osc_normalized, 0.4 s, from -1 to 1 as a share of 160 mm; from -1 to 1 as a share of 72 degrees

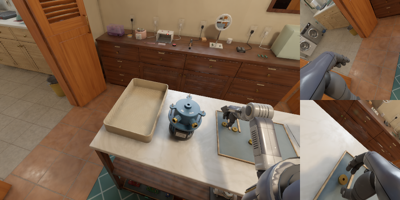R 448 -502 49, -1 0 -100, 91 -42 0, 39, tips 15 19 124, 23 74 125, 6 74 125, -10 40 66, -22 39 59. L 378 441 307, 0 0 -100, -94 -35 -1, 96, tips 15 12 123, 21 -106 124, 4 -106 125, -13 -107 122, -28 -104 102. Base. Head -12 45. Camera 95 0 645, 70 -15 -70, -21 -98 1

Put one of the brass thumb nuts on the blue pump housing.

[0.024, -0.003, -0.136, 0.000, 0.000, 0.000, 0.18, 0.000, 0.000, 0.000, 0.000, 0.000, 0.000, 0.000, 0.000, 0.000, 0.000, 0.000, 0.000, 0.000, 0.000, 0.000, 0.000, 0.000, 0.000, 0.000, 0.000, 0.000, -1.00, 0.000, 0.000, 0.000, 0.000, 0.000, 0.000, 0.000, 0.000, 0.000, 0.000, 0.000, 0.000, 0.000, 0.000, 0.000, 0.000, 0.000, 0.000, 0.000, 0.000]
